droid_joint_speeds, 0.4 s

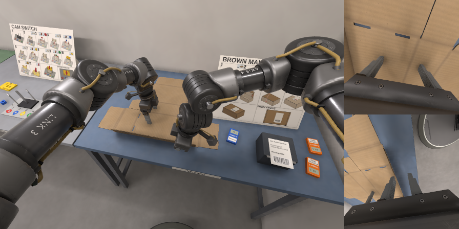R joints 91 8 -103 114 -70 -16 114, 442 -16 932, 17 17 -97, -97 21 -13, 33. L joints 84 -4 -133 35 -53 34 42, 662 118 836, -2 -10 -99, 98 -18 0, 94. Torso joints 779. Base. Head 2 50. Camera 123 1 1471, 65 2 -76, 3 -100 0

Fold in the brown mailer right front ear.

[0.12, 0.01, -0.34, 0.60, 0.05, -0.32, 0.56, 0.32, 0.04, 0.02, 0.03, 0.06, -0.03, -0.03, 0.00, 0.15, -0.016, 0.000, 0.000, 0.000, 0.00, 0.00]
